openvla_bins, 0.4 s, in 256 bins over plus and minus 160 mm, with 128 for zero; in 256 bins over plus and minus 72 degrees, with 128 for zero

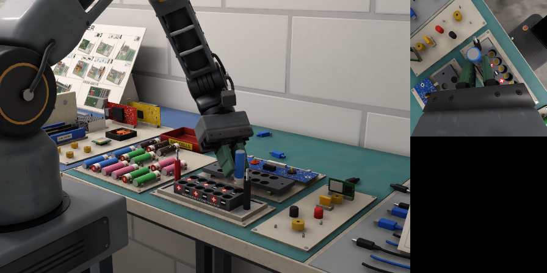R 57 57 978, 28 88 -39, -92 12 -38, 16. Base. Camera 1213, -1 -96 -29

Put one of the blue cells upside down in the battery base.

128 141 131 128 128 128 0 128 128 128
